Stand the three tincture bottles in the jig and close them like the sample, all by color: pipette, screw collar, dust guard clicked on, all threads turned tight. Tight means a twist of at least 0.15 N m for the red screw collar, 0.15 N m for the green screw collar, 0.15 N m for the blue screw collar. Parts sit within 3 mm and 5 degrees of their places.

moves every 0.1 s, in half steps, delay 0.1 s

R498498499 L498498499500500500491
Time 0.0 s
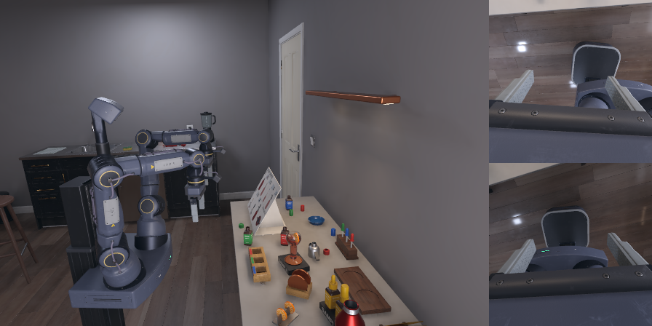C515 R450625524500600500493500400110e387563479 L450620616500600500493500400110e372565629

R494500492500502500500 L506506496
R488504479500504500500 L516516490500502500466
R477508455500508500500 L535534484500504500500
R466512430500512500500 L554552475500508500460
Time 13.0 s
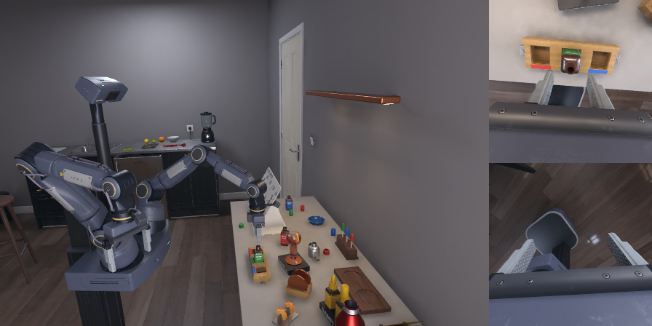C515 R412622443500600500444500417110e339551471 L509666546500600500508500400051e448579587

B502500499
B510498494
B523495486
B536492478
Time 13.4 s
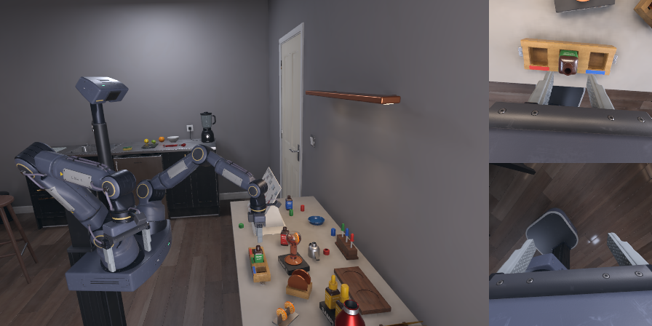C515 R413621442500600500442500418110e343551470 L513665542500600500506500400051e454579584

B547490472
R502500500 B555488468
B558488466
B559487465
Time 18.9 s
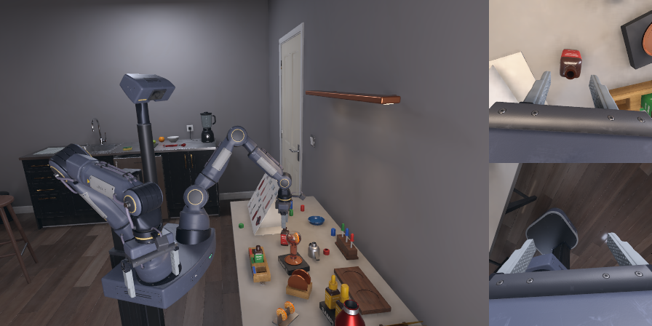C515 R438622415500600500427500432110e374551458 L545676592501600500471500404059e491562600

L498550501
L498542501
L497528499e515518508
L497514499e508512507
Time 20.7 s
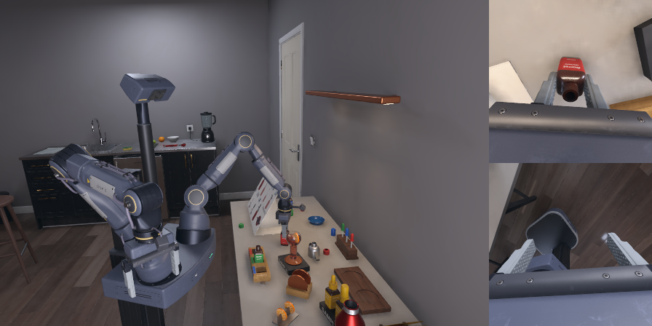C515 R438622415500600500427500432110e374551458 L545688591500600500470500405040e497568601

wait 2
L498482501500498500500
L497464499
L494436496500494500500
L488414493500488500500
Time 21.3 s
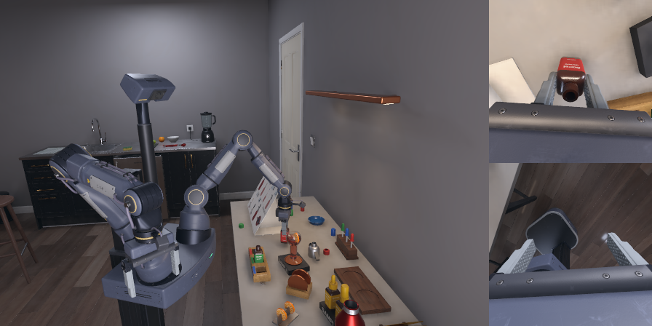C515 R438622415500600500427500432110e374551458 L545683591500600500471500404040e495566601

L477404484500486500500
L464410475500486500500
L447424463498486501500
L433440452498484501500
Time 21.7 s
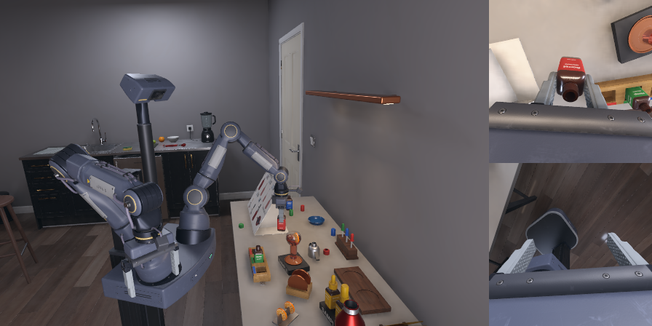C515 R438622415500600500427500432110e374551458 L537661586500600500483500401040e477553599

L426462446500484500500
L419480441500486500500
L417500442500486500500
L420518443498486501500
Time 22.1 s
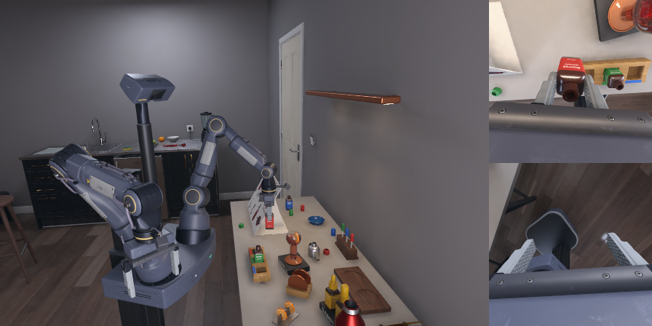C515 R438622415500600500427500432110e374551458 L522656575501600500493500400040e467548598

L433542452498486501500
L448560460500486500500
L469564477501488502500
L483560488499490503500
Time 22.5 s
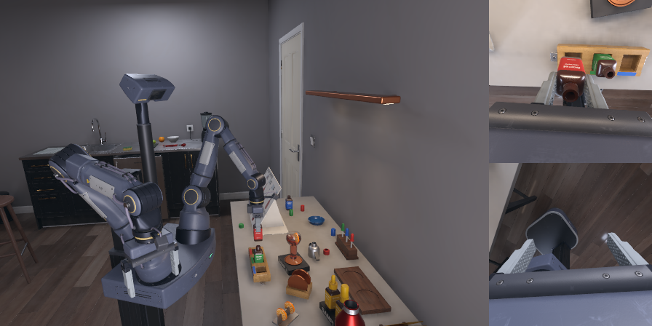C515 R438622415500600500427500432110e374551458 L509668564500600500505500400040e471548594

L492542497498494501500
L496524502
L498510501
hold
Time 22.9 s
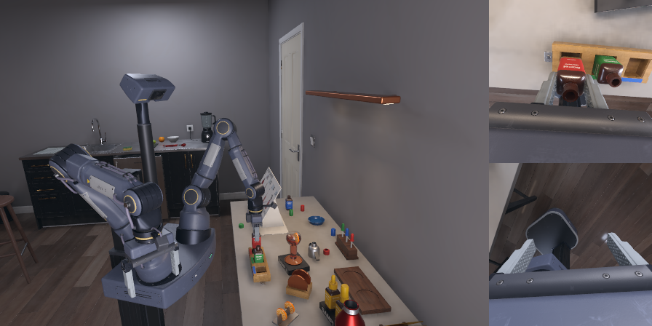C515 R438622415500600500427500432110e374551458 L508675564500600500508500400040e476550592

hold
hold
L499512503
L499524503
L498534501502498499500
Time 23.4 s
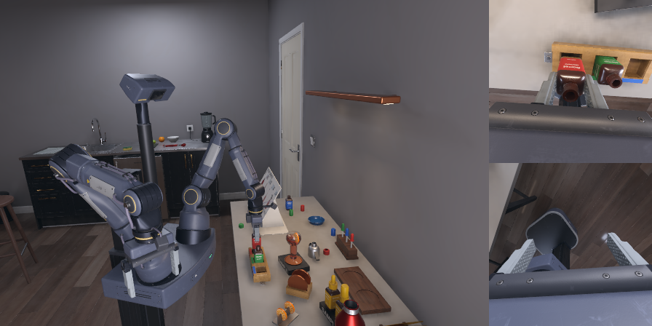C515 R438622415500600500427500432110e374551458 L508677564500600500507500400040e480551590

L498536501
L498530501
L498522501
L500510500
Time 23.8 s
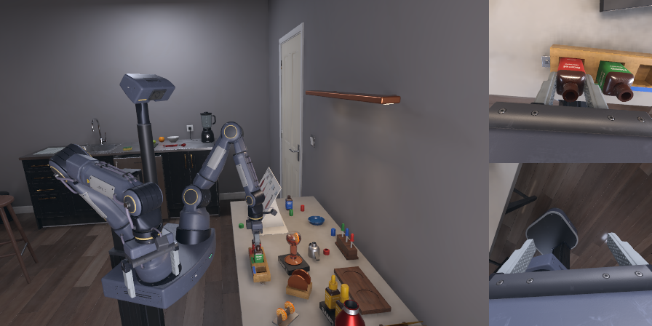C515 R438622415500600500427500432110e374551458 L508685564500600500508500400040e486555586

hold
L498500501
hold
L498500501500500500511
hold
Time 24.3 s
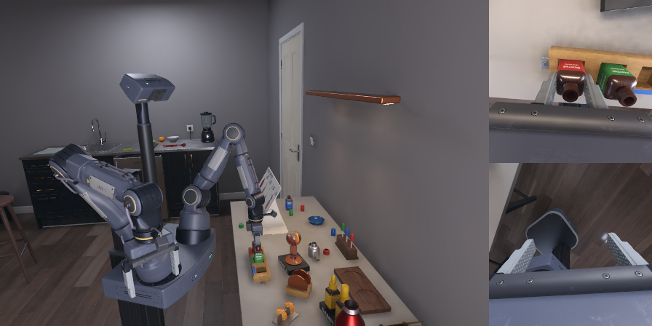C515 R438622415500600500427500432110e374551458 L508686564500600500508500400040e487555586

hold
hold
L498496501
L498484501
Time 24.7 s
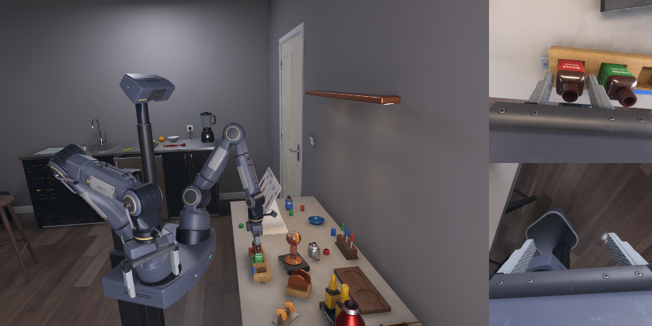C515 R438622415500600500427500432110e374551458 L508686564500600501508500400051e487555585

L498468501
L498448501
L502434504
L518432509500494496500
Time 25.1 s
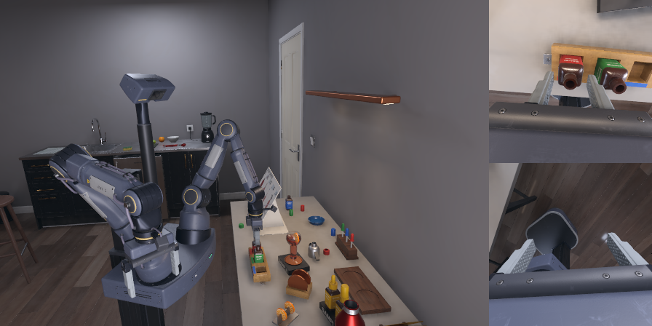C515 R438622415500600500427500432110e374551458 L508675564500600501508501400051e477550591

L534438517500486491504
L556440525501480488500
L573438532503476488506
L581438535502474486500
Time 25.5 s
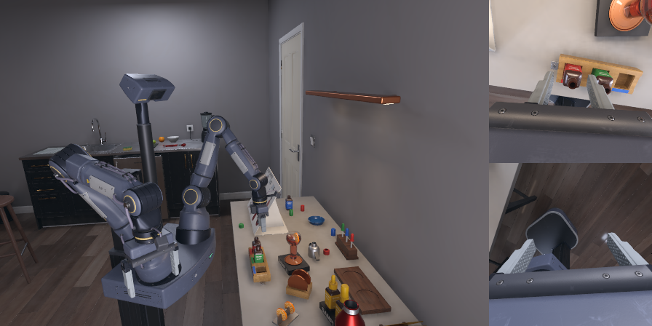C515 R438622415500600500427500432110e374551458 L518663568507600502520500402056e469547594

L579442536504476485500
L580444538505476487500
L582442539505474487500
L582444539507476486500
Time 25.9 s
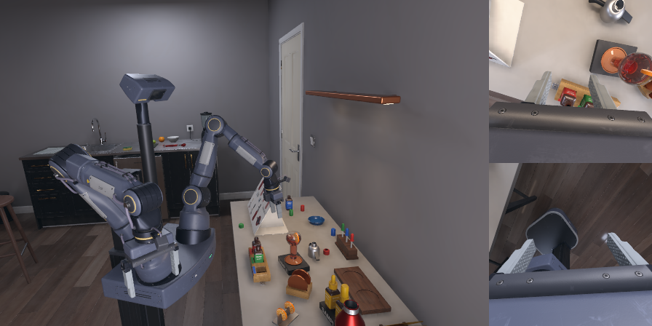C515 R438622415500600500427500432110e374551458 L538649577517598507541500409057e467547595

L582444539508476485500
L582444539507474488500
L583442541507474488500
L581444541509476487500
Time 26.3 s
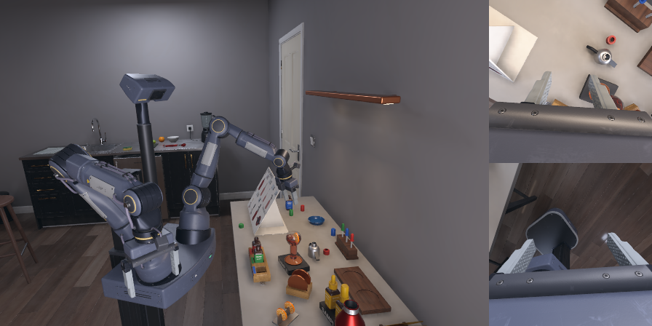C515 R438622415500600500427500432110e374551458 L554638584523596516555500417057e471548593

L581444541511476486500
L580444540509476487500e546520485
L578444539510476489500e550524483
L579444540510474489500
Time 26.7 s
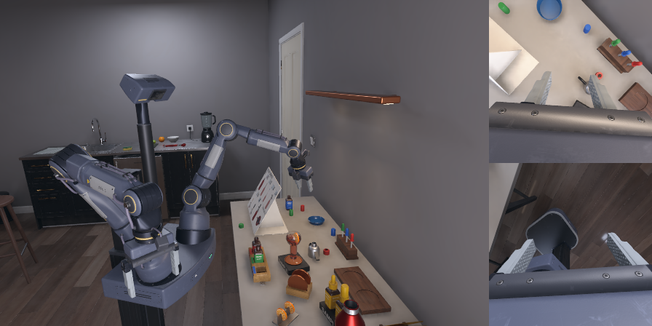C515 R438622415500600500427500432110e374551458 L574624594528591529572500430057e482553589

L575446538511476490500
L564452534511480490500
L551460529509484491500
L534472520506490495500
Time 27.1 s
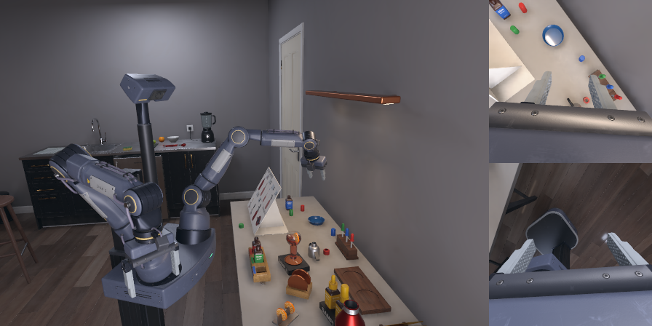C515 R438622415500600500427500432110e374551458 L589614601528587540582500442057e494560583

L519484511
L510490507501498497500
hold
L498498501500500500500
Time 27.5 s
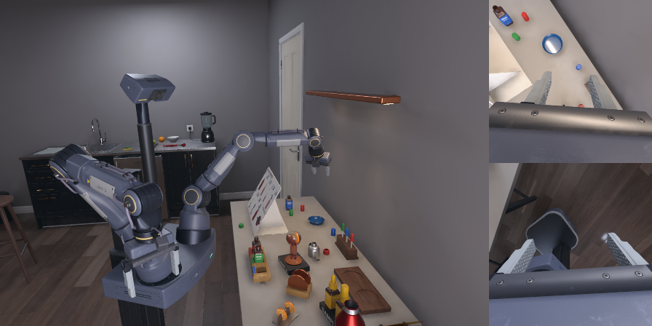C515 R438622415500600500427500432110e374551458 L592612603528586542583500444057e497563582

hold
hold
L481498498
L462498494
L443498491
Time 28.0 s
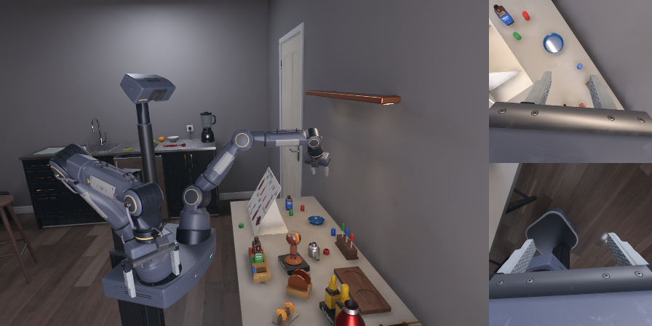C515 R438622415500600500427500432110e374551458 L588612602528586542583500444057e493559583

L435498489
L447498492
L467500496
hold
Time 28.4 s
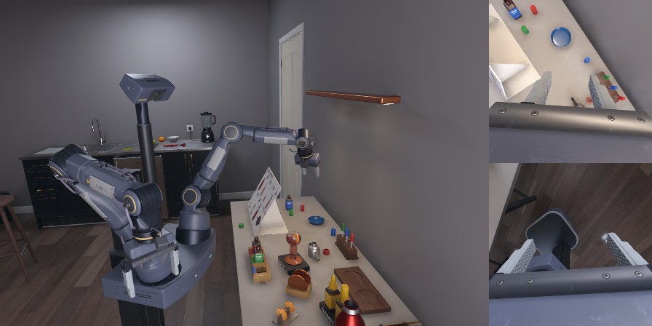C515 R438622415500600500427500432110e374551458 L578612600528586542583500444057e485553585

L496498500
hold
hold
hold
B502508497
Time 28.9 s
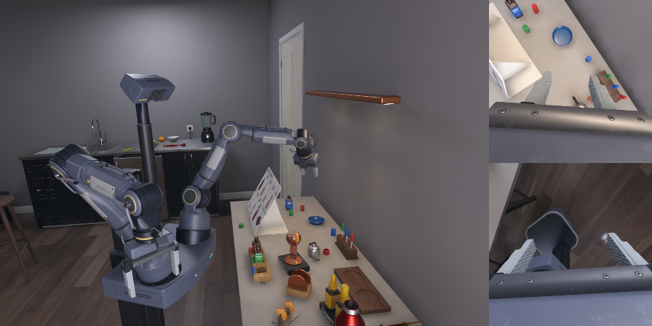C515 R438622415500600500427500432110e374551458 L577612600528587541583500444057e483553585

B505521491
B508535485
B511545482
B513552479
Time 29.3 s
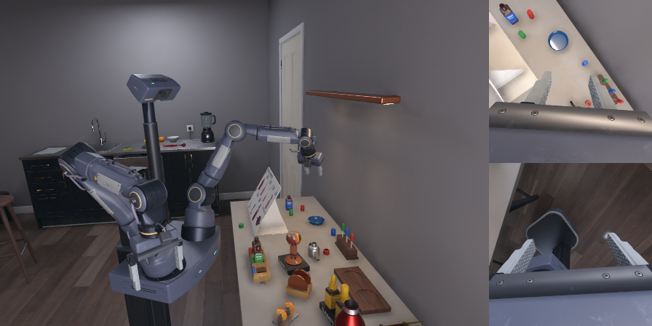C515 R440622426500600500424500435110e378551472 L587612606530587540581500441057e493553595

B514555477
B514554478
L497498499 B513549480
B510540483
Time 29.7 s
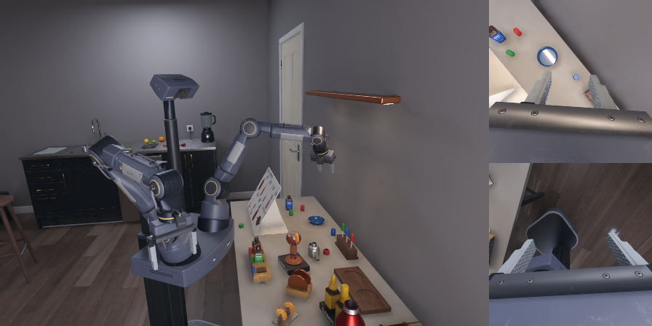C515 R447621445500600500420500440110e387551494 L605612615532587538577500436057e510553609

B507529487
B504515494
hold
hold
